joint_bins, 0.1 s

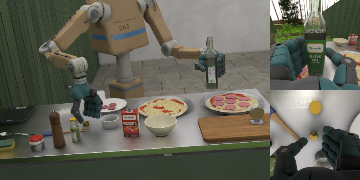R joints 0 64 87 64 -89 -103, 385 -602 56, 0 0 -100, -18 98 0, 49, tips 0 -39 181, 43 36 184, 14 36 184, -14 36 184, -43 36 184. L joints 25 5 72 86 -44 9, 712 24 188, 66 -75 -4, -75 -66 -3, 55, tips 0 44 180, 43 -37 184, 14 -37 184, -14 -37 184, -43 -37 184. Torso joints 669. Camera 1755 -1454 741, -71 62 -34, 68 73 -10

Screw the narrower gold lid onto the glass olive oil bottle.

129 126 126 126 127 127 65 128 128 128 128 128 128 128 128 128 128 128 128 128 128 128 128 128 128 128 128 128 66 128 128 128 128 128 128 128 128 128 128 128 128 128 128 128 128
